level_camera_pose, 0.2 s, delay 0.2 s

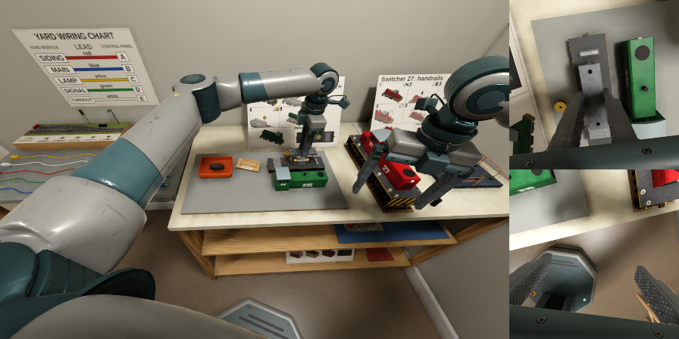R 323 371 261, 0 100 0, 94 0 -33, 128. L 185 458 529, 0 100 0, 5 0 -100, 29. Camera 563, 0 73 68, 100 0 0
R581593315500600500594500467128 L546615382500600500505500400029

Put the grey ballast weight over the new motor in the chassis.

L546615382500600500505500400019
